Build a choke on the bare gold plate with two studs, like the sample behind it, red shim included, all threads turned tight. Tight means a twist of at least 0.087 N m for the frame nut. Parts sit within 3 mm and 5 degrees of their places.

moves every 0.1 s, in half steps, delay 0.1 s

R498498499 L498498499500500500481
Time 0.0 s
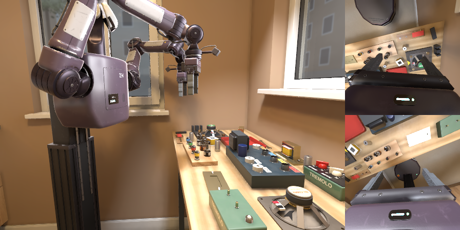C509 R520508437500600500475500403110e444425397 L514515525500600500525500597110e443439553

L502508510500516500500
L511520526502540500500
L518532539502562501500
L522538546504580501500
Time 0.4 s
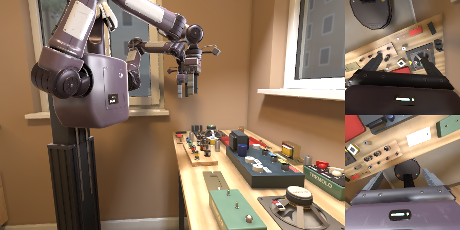C509 R520508437500600500475500403110e445425397 L517519531499600501551500586097e445439553

L523538548504592501500
L520534546504594501500e525506502
L517532543505594503500e527506501
L517532541505596503500e529512507
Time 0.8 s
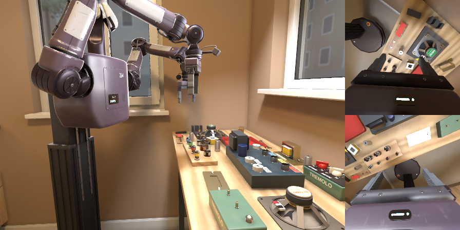C509 R520508437500600500475500403110e444425397 L522528541499600504595500533091e450440553

L518530539505594503500e528510505
L518530537503594505500e528512505
L516528537504594507500e530512503
L516528537504594507500
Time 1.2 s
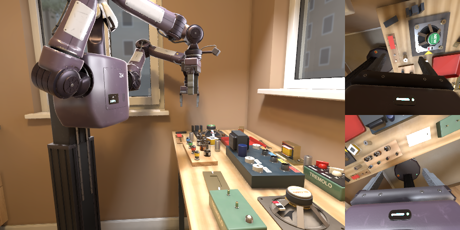C509 R520508437500600500475500403110e444425397 L526535550499600507593504462091e455442554

L515528535504594507500e527510501
L515528535504596507500e529510501
L515528535502594510500
L516526537502594510500
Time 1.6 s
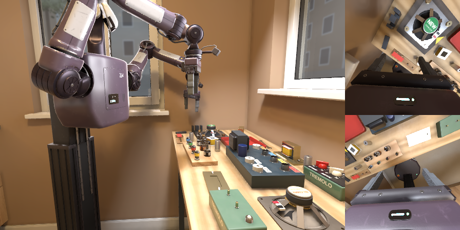C509 R520508437500600500475500403110e444425397 L530542558498599511545510411091e461443553

L517528535502594510500e532512496
L517530535503594512500e534514497
L516532537503594512500
L516530539503594512500e538510488
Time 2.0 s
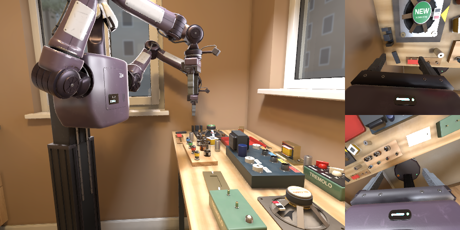C509 R520508437500600500475500403110e444425397 L535549567498599514474513404091e468444551

L517532541502592514500e540518494
L519536541502592514500e545518489
L519540543502594514500e551518481
L522544544502592516500
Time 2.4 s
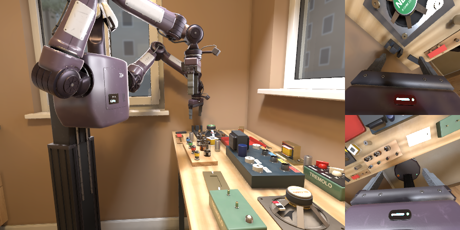C509 R520508437500600500475500403110e444425397 L539557576497599516417507445091e477447548

L518546539503578514500
L509546527502556508500
L502536516501530504500
L498522507
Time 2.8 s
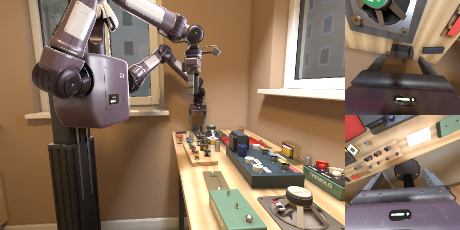C509 R520508437500600500475500403110e444425397 L542568583497598519401500486091e485452546

L498510500500502500500
hold
hold
hold
hold
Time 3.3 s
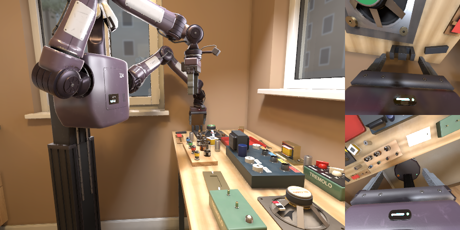C509 R520508437500600500475500403110e444425397 L542569583497598519401500486091e486453546

hold
L496496499
L493494498
hold
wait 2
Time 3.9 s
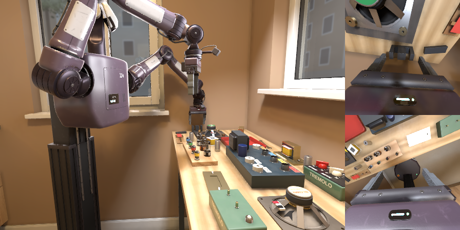C509 R520508437500600500475500403110e444425397 L542569583497598519401500486091e485453546

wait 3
L499514502
L500532506
L500540508
L498538507
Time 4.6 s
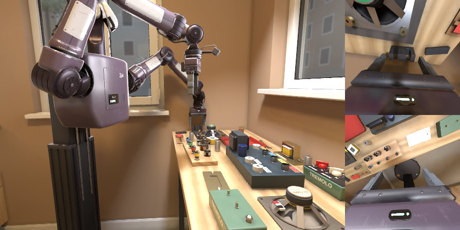C509 R520508437500600500475500403110e444425397 L542574584497598519401500486091e488457547

L497524503
L496512499
hold
hold
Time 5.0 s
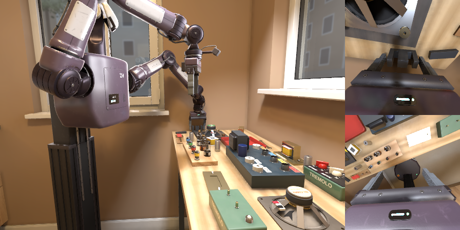C509 R520508437500600500475500403110e444425397 L542579585497598519401500486091e489460548

L498498500
L498498500
hold
hold
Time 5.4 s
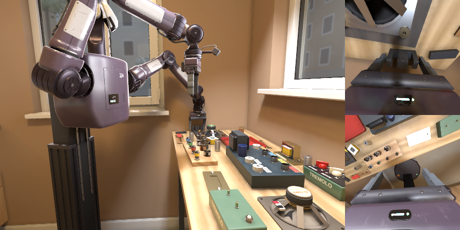C509 R520508437500600500475500403110e444425397 L542579585497598519401500486091e489460548

L498496499500500498460
L498496499500500498460
L498498499500500500460
hold
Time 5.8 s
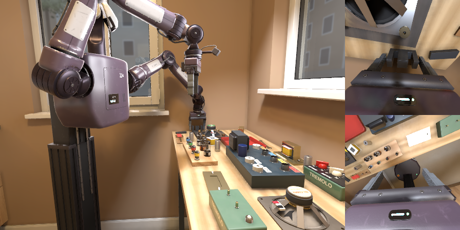C509 R520508437500600500475500403110e444425397 L542579585498598518401500486091e489460548

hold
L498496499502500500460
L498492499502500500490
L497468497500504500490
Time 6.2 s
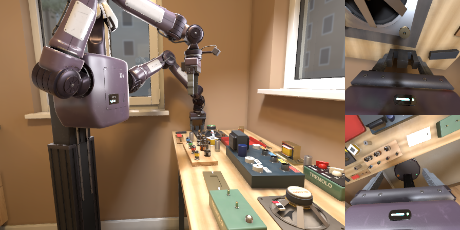C509 R520508437500600500475500403110e444425397 L542579585497598519401500486076e489460548

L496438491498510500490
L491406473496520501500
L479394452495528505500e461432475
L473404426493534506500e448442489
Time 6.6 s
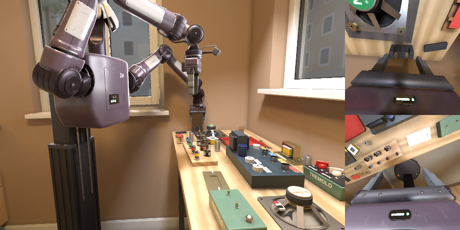C509 R520508437500600500475500403110e444425397 L541561580499599517400499501077e481447544

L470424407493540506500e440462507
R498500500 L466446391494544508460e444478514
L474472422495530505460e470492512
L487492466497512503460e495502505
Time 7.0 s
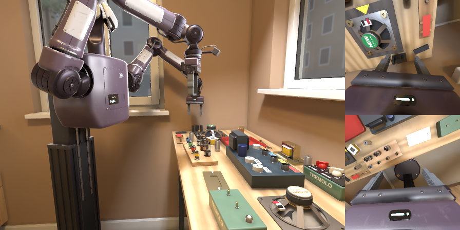C509 R520508437500600500475500403110e444425397 L535549561499599513404496528065e469440546

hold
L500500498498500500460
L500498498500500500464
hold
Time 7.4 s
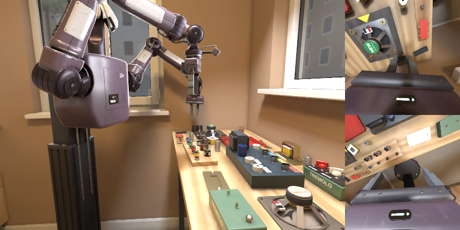C509 R520508437500600500475500403110e444425397 L535549560499599512404495529020e469440547

hold
hold
L503508518500494498540
L510518541500484498540
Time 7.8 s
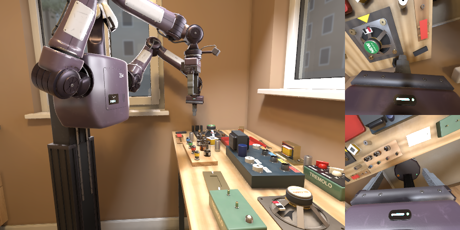C509 R520508437500600500475500403110e444425397 L536551563499599512403496526000e469441547

L518530561499472496540
L523540575499462494540
L524550578499460494540
L520554571499462496540
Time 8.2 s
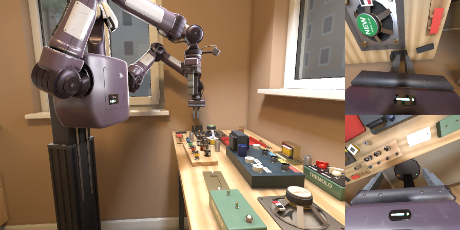C509 R520508437500600500475500403110e444425397 L540559577499599511400498502028e476451552

L511548545501474496540
L504538517501488498540
L499524502501498498535
L498512499
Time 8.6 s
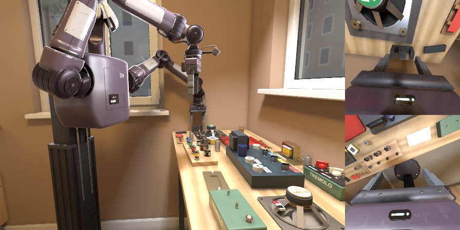C509 R520508437500600500475500403110e444425397 L542568583499599511401500490085e480458555

L498504499500500500500
hold
hold
hold
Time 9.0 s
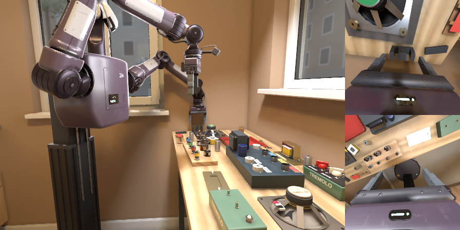C509 R520508437500600500475500403110e444425397 L542569584499599510401500490091e480459555

hold
hold
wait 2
L496514501
L497532503
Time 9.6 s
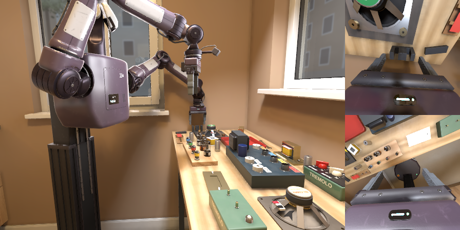C509 R520508437500600500475500403110e444425397 L542570584499599511401500490091e481459555

L497538503
L499534502500500498500
L496522501
L496512499
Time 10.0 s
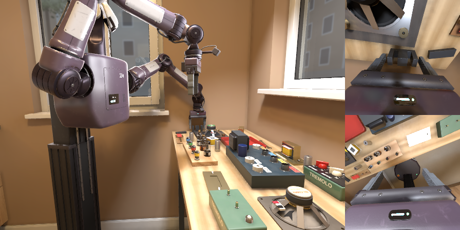C509 R520508437500600500475500403110e444425397 L542578585499599510401500490091e483464556

hold
hold
hold
L498498500500500500460
L498498500500500500460
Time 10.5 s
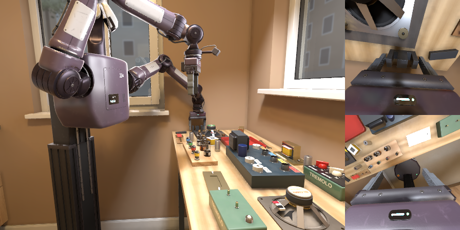C509 R520508437500600500475500403110e444425397 L542579584499599510401500490091e483464556

L498496499500500500460
hold
L496496499500500500460
L496498499500500500460
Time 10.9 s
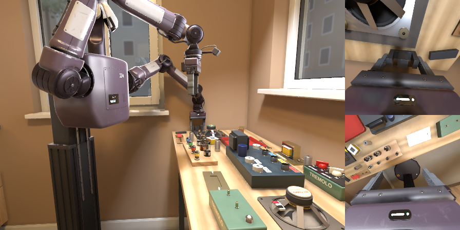C509 R520508437500600500475500403110e444425397 L542579585499599510401500490076e483464556

L496498499500500500490
L496498499500500500490
L496482499500498500490
L496454499500494500500
L500416494501486496500
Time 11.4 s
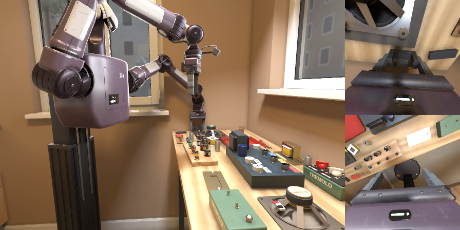C509 R520508437500600500475500403110e444425397 L542577585498599510401500489076e482462556

L498382490501476496500e469454493
L495366487499470496500
L495366481497466497500
L493370471499462496500
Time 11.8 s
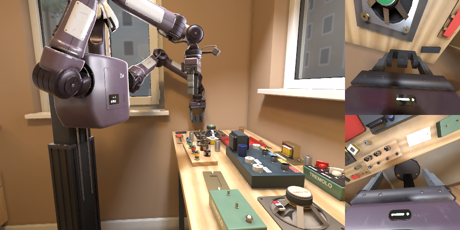C509 R520508437500600500475500403110e444425397 L542553583500600509405502470076e473451554

L491374459499458496500
L487390435497456497500
L482416406497456497500
L477438386499454496500
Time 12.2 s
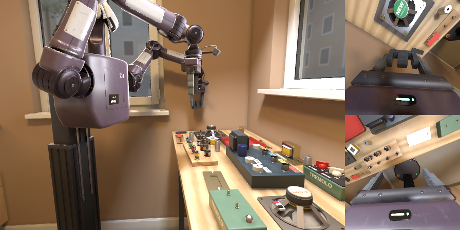C509 R520508437500600500475500403110e444425397 L539528569500600507421504438076e465441549

L475450378499452496500
L476454376497450497500
L476456376495450497500
L476456376495452497500e497484482
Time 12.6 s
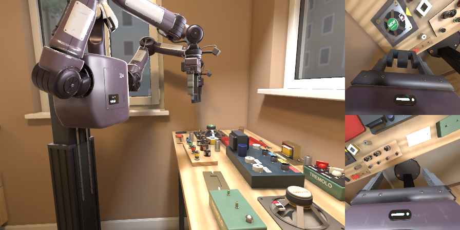C509 R520508437500600500475500403110e444425397 L535519546500600506446505416076e460438549

L476456376497452497500e501476473
L474454375498450499500e507480471
L474454375498450499500e515484471
L476466376498452499500e522488472
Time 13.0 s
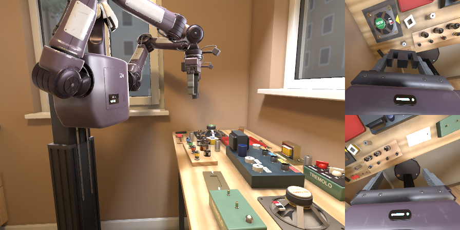C509 R520508437500600500475500403110e444425397 L531510519500600504480504402076e460434543

L476482376496454499500e528492474
L479520394496456499500
L484570423498460499500
L489608451496462499500e566550522
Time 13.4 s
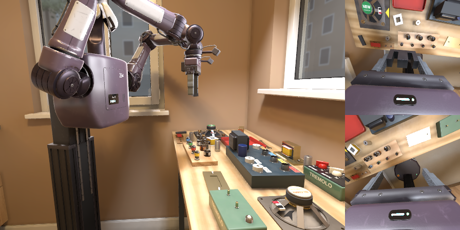C509 R520508437500600500475500403110e444425397 L527512496500600503514503401076e468436541

L493620471496462499500e566558524
L494614483496468499500
L495596489498476499500
L494568491498482499500
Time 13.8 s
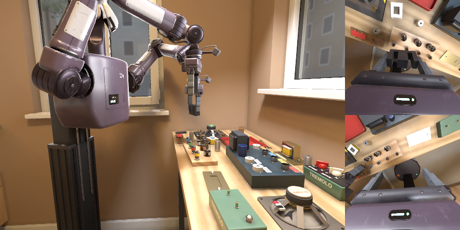C509 R520508437500600500475500403110e444425397 L526538491500600500539500408076e479446545

L495538495500490500500
L497516497500496500500
L498504499
hold
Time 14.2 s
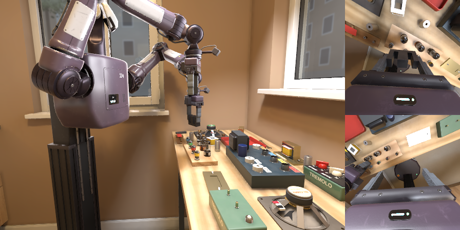C509 R520508437500600500475500403110e444425397 L526546490500600500545500411076e482448545

hold
hold
B501499497
B504495486
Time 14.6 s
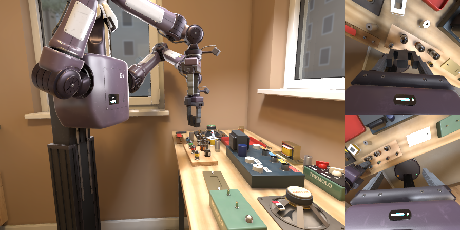C509 R520508437500600500474500403110e444425397 L526546490500600500545500411076e482448545

B507490471
B510485457
B513481445
B515477437
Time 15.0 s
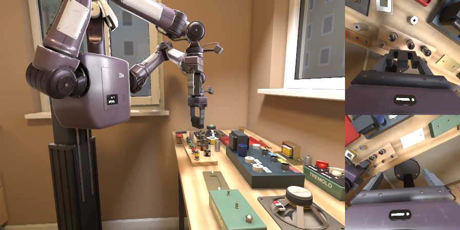C509 R520508421500600500465500406110e440425386 L531546473500600500536500407076e496448528

B516475431
B517475430
B516476431
B514478437
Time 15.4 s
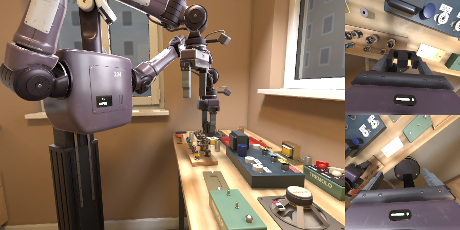C509 R515508385500600500446500416110e429425369 L537546434500600500515500401076e514448496

B512481445
B510485456
L497494503 B507490470
B504495485
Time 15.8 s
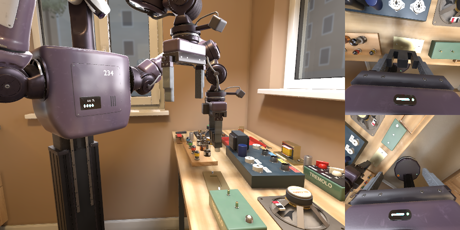C509 R506508361500600500434500425110e420425359 L535546405500600500499500400076e521448473

hold
hold
hold
hold
